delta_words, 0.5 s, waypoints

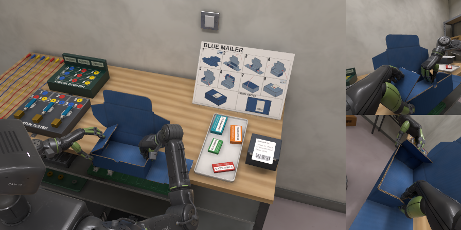R -122 1000 851, 1 100 6, -86 -2 50, 0, tips 14 40 124, 21 54 125, 4 54 125, -12 53 122, -26 52 109. L -329 929 855, 73 68 5, -44 53 -72, 77, tips 15 0 124, 21 -93 126, 3 -92 125, -12 -90 122, -28 -92 108. Base. Camera 1868, -2 67 74, 100 3 0

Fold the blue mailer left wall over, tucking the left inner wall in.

R down 23 near 3 tipnear 2 open 1t502506498i500497499m500498499r499498499l499499500 L right 12 down 8 near 2 tipnear 3 cw 12 tipleft 9 close 3t500497500i500499500m501501500r500500500l500500500 B500500500
